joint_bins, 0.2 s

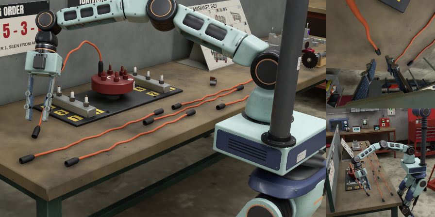R joints -13 68 35 43 -4 77 86, 573 400 74, -27 39 -88, -83 -56 1, 36. Torso joints 351. Base. Camera -655 1306 659, 60 -72 -35, -76 -65 5

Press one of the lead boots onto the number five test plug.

126 133 127 120 128 131 129 66 128 128 128 128
